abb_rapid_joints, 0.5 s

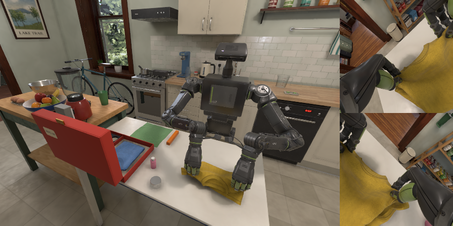R joints 57 16 -56 88 33 -84 44, 562 -28 868, -8 1 -100, 98 18 -8, 2, tips 16 34 125, 22 51 126, 6 52 126, -13 48 122, -28 49 109. L joints 52 33 -50 96 42 -80 35, 557 153 867, -9 -1 -100, -98 18 9, 2, tips 16 -36 124, 21 -53 126, 4 -53 127, -13 -48 122, -27 -49 109. Torso joints 392. Base. Camera 1110 73 1469, -81 -37 -45, -41 91 1
T_ROB_R: MoveAbsJ [56.9,15.7,-56.3,87.5,33.3,-84.1,43.8], vmax, fine, tool0;
T_ROB_R: g_MoveTo 2.4;
T_ROB_R: Set_thumb [16.3,33.8,125.2];
T_ROB_R: Set_index [21.7,50.9,125.9];
T_ROB_R: Set_middle [6.1,51.6,125.9];
T_ROB_R: Set_ring [-13.1,48.0,122.2];
T_ROB_R: Set_little [-27.6,48.7,109.4];
T_ROB_L: MoveAbsJ [52.4,33.3,-50.2,95.7,41.8,-80.4,35.4], vmax, fine, tool0;
T_ROB_L: g_MoveTo 2.2;
T_ROB_L: Set_thumb [15.8,-35.7,124.2];
T_ROB_L: Set_index [21.3,-53.1,126.5];
T_ROB_L: Set_middle [3.8,-52.8,126.8];
T_ROB_L: Set_ring [-12.6,-47.5,122.2];
T_ROB_L: Set_little [-27.4,-48.7,109.3];
Set_torso [392.1];
Set_base [0.0,0.0,0.0];

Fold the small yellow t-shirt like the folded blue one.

T_ROB_R: MoveAbsJ [57.0,15.6,-56.1,87.1,33.6,-84.2,43.6], vmax, fine, tool0;
T_ROB_R: g_MoveTo 0.0;
T_ROB_R: Set_thumb [21.6,81.5,97.7];
T_ROB_R: Set_index [18.1,23.6,111.3];
T_ROB_R: Set_middle [5.1,38.0,117.8];
T_ROB_R: Set_ring [-12.9,47.6,121.7];
T_ROB_R: Set_little [-27.1,49.3,109.3];
T_ROB_L: MoveAbsJ [52.5,33.1,-50.2,95.4,42.0,-80.7,35.2], vmax, fine, tool0;
T_ROB_L: g_MoveTo 0.0;
T_ROB_L: Set_thumb [21.7,-79.5,98.3];
T_ROB_L: Set_index [17.3,-23.1,110.5];
T_ROB_L: Set_middle [5.2,-35.9,117.3];
T_ROB_L: Set_ring [-12.4,-47.0,122.0];
T_ROB_L: Set_little [-27.3,-48.7,109.3];
